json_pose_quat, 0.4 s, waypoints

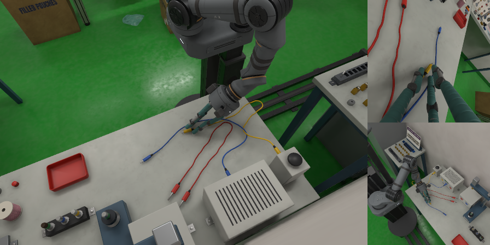R 240 373 23, 72 -7 -69, 69 -7 72, 25. Base. Camera 425 791 815, -18 -49 -86, -92 40 -4
{"arm": {"position": [0.240, 0.373, 0.023], "rotation": [0.291, 0.682, 0.617, 0.264], "gripper": 0.025}, "base": [0.000, 0.000, 0.000]}

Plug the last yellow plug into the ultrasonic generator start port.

{"arm": {"position": [0.243, 0.373, 0.020], "rotation": [0.291, 0.682, 0.616, 0.265]}}
